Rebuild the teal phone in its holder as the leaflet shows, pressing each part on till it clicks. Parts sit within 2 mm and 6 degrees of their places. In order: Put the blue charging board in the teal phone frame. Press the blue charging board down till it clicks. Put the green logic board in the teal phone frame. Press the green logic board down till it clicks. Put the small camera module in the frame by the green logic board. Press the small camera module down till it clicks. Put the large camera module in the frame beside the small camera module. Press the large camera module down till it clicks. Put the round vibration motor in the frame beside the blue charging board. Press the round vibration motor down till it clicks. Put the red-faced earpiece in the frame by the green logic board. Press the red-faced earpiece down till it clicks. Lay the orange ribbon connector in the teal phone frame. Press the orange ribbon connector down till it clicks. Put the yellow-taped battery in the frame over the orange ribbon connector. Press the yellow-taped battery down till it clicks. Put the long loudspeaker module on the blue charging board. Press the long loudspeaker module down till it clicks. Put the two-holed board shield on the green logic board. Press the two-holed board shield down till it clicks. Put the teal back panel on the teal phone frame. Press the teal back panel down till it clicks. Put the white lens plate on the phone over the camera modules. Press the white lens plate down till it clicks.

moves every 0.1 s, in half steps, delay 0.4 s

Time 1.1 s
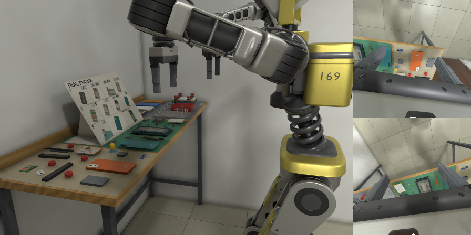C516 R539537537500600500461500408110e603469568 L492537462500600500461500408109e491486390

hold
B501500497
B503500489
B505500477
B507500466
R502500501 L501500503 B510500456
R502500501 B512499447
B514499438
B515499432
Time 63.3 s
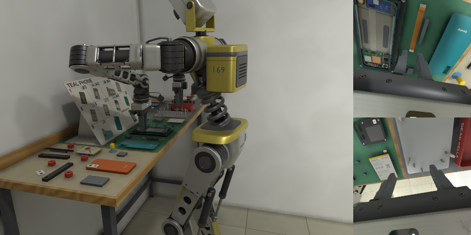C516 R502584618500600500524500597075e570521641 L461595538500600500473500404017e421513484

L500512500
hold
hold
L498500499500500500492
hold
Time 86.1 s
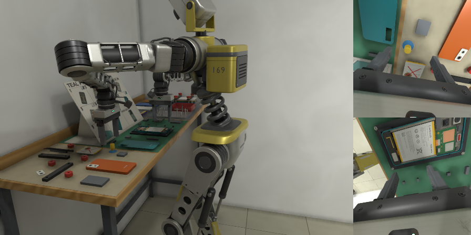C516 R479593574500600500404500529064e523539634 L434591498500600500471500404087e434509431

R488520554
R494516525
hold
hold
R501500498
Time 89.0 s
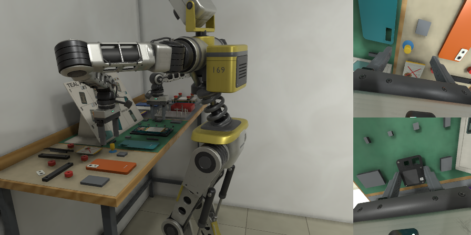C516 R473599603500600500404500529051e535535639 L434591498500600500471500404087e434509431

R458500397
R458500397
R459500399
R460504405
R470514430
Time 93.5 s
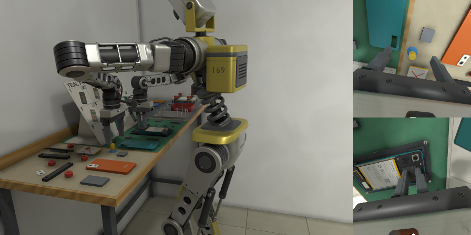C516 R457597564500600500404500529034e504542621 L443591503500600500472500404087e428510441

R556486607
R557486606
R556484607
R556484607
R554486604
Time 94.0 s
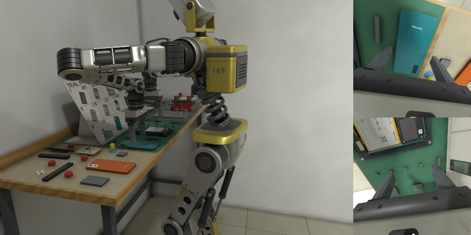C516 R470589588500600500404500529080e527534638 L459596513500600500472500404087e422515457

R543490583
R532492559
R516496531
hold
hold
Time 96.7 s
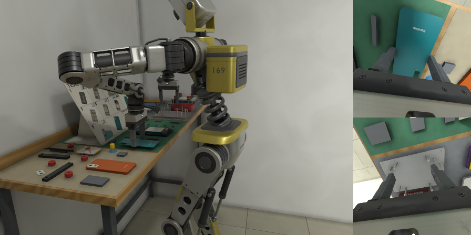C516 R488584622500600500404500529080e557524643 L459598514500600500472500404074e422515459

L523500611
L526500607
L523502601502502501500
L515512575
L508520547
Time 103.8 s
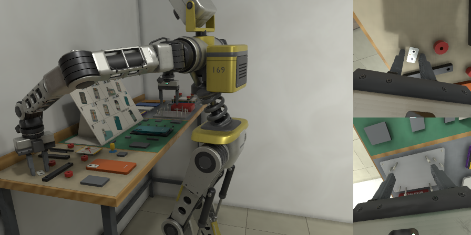C516 R488584623500600500404500529080e557524643 L383604457500600500576500565032e439516424

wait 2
L502500501500500500497
hold
L500500500
hold
L500498500
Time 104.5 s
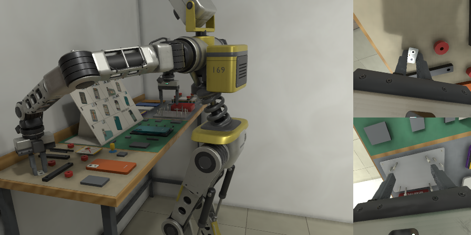C516 R488584623500600500404500529080e557524643 L383604457500600500576500565019e439516424

L500488500
L501474503500502500500
L512454515500510500500
L528442531500524500500
L552460560500544500500
L572486585500562500500
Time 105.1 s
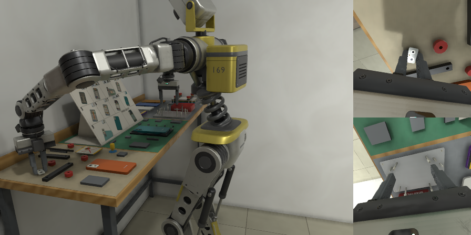C516 R488584623500600500404500529080e557524643 L384601457500600500576500565019e440515423

L581500594500574500500
L582502595501580498500
L582500595501580498500e472498530
L582500595500580500500e466498540
L580500599500580500500e458498554
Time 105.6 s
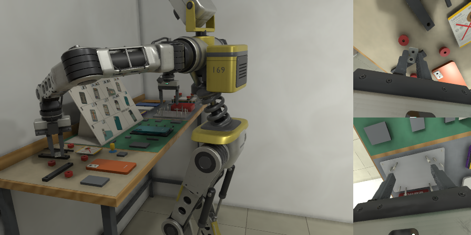C516 R488584623500600500404500529080e557524643 L399593474499600500597501524019e442514421

L577502599499580497500e452500567
L574500602501578498500e450500584
L569500606501578498500
L562500609501580498500
L559500609500580500500
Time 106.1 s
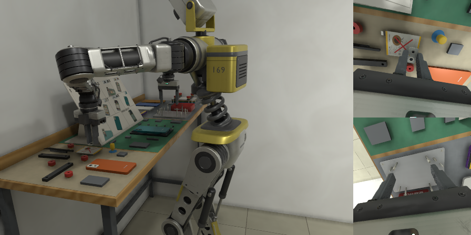C516 R488584622500600500404500529080e557524643 L421593501500600500586500449019e432513434

L558500611500578500500
L557500613501578498500e488502631
L557500613501576498500e500502627
L556500607503570499500e511504619
L545510584503552499500
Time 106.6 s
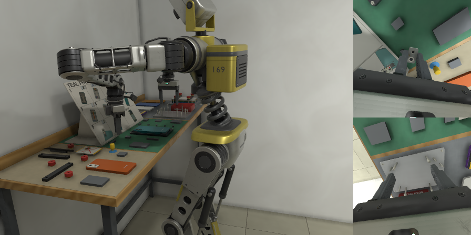C516 R488584623500600500404500529080e557524643 L439593531500600499527499404019e421515465

L528518555500532500500
L512512526500514500500
L503504507
L500500500503500499500
hold
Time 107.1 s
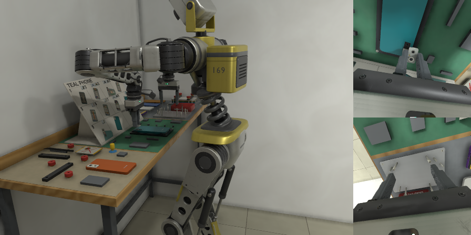C516 R488584623500600500404500529080e557524643 L452595556500600499472499404019e424517494

L500500500500500500500
L500502500
L500512500
L500520500
L500516500
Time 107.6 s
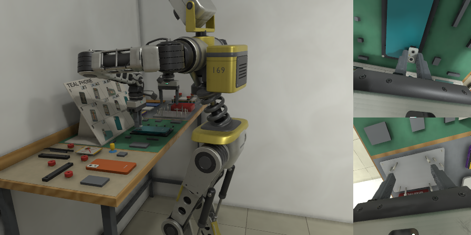C516 R488584623500600500404500529080e557524643 L453595556500600500470500405019e424517494

L500510500500502500505
hold
hold
hold
hold
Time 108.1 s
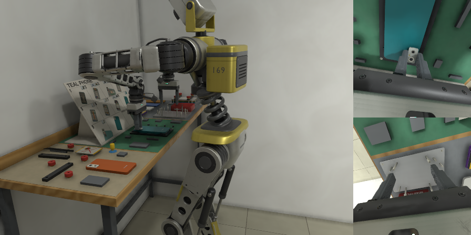C516 R488584623500600500404500529080e557524643 L453599556500600500470500405021e424519495

L499494502
L497488501500500500482
L498490499
hold
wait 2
L500510500
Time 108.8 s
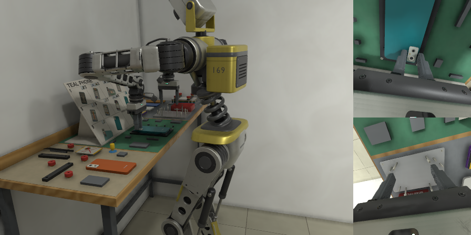C516 R488584623500600500404500529080e557524643 L452597557500600500469500405006e424518495

L500518500
L502524501
L500528500
L500530500
hold
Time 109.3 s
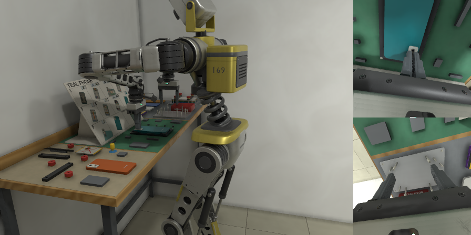C516 R488584622500600500404500529080e557524643 L452598557500600500469500405003e424519495

hold
L500506500
L501482498500498500540
L511444490500498500540
L523414479500500500540
L540410459500500500540
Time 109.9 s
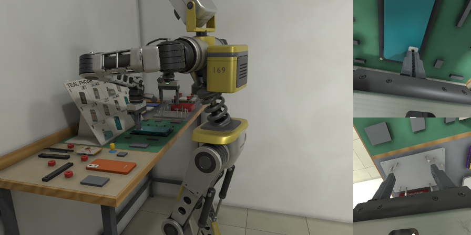C516 R488584622500600500404500529080e557524643 L452599557500600500469500405002e424519495

L555416442500500500532
L553430444
L542448455
L522472476
L507492493
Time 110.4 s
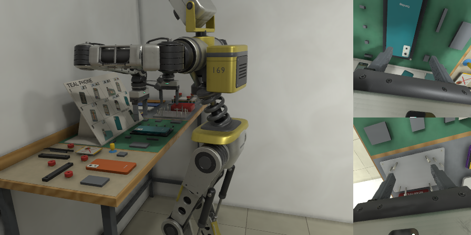C516 R488584623500600500404500529080e557524643 L461579548500600500470500405089e422508489

hold
hold
hold
hold
hold
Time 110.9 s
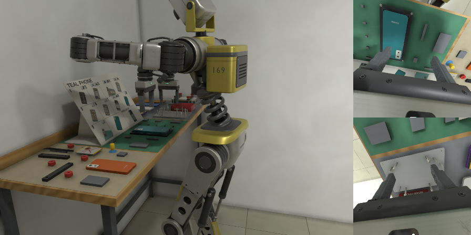C516 R488584623500600500404500529080e557524643 L466571542500600500470500405089e422504486

hold
hold
hold
hold
hold
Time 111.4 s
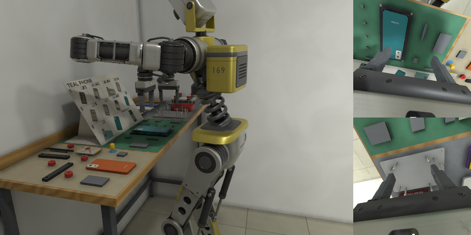C516 R488584623500600500404500529080e557524643 L466572542500600500470500405089e422504486

hold
hold
hold
hold
hold
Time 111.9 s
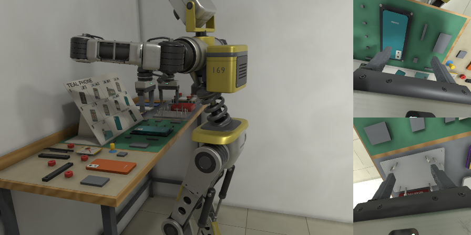C516 R488584623500600500404500529080e557524643 L466572542500600500470500405089e422504486

done
